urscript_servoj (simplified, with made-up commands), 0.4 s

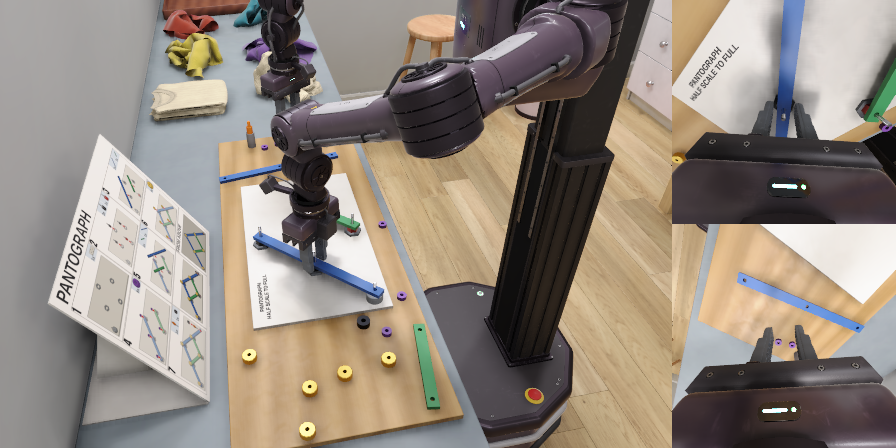R joints 108 50 -126 106 -65 5 17, 459 -257 905, 0 0 -100, 80 59 0, 31. L joints 88 34 -114 95 -65 -4 105, 465 156 827, 0 0 -100, -71 -70 0, 30. Torso joints 754. Base. Camera 540 924 1541, -12 -77 -63, -98 18 -3
right: servoj([1.8877, 0.8679, -2.2073, 1.8478, -1.1367, 0.0879, 0.2987])
right: rq_move(184)
left: servoj([1.5315, 0.5911, -1.9943, 1.6545, -1.1298, -0.0699, 1.8305])
left: rq_move(186)
set_torso([0.754])
set_base([0.000, 0.000, 0.0000])

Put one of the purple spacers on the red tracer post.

right: servoj([1.8812, 0.8633, -2.1952, 1.8637, -1.1421, 0.0805, 0.3541])
left: servoj([1.5465, 0.6001, -1.9852, 1.6691, -1.1469, -0.0619, 1.8363])
left: rq_move(185)
